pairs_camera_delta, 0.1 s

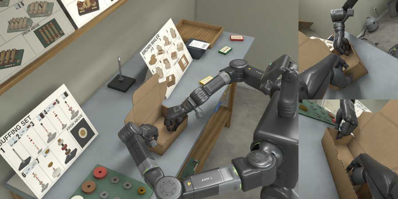R 108 143 1637, -11 77 63, -99 -2 -14, 0, tips 15 37 124, 16 57 126, 6 44 75, -10 40 66, -21 39 60. L 15 198 1526, 12 66 74, -55 67 -50, 0, tips 16 -35 123, 18 -56 123, 7 -44 64, -10 -42 59, -22 -40 54. Base. Camera 1177, -4 -77 -64

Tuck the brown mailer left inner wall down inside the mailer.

R: position x=+1 y=+3 z=+3 rotation rx=-0.2 ry=+0.2 rz=-0.2 grip=+5 thumb thumb_x=+1 thumb_y=-7 thumb_z=+2 index index_x=+0 index_y=+0 index_z=+0 middle middle_x=+0 middle_y=+0 middle_z=+0 ring ring_x=+0 ring_y=+0 ring_z=+0 little little_x=+0 little_y=+0 little_z=+0 | L: position x=+4 y=+12 z=+13 rotation rx=-1.6 ry=-0.2 rz=+0.3 thumb thumb_x=+2 thumb_y=-23 thumb_z=-9 index index_x=+1 index_y=+17 index_z=-7 middle middle_x=+0 middle_y=+0 middle_z=+2 ring ring_x=+0 ring_y=+0 ring_z=-1 little little_x=+1 little_y=-1 little_z=-1 | base forward=+0 left=+0 turn_left=+0.0
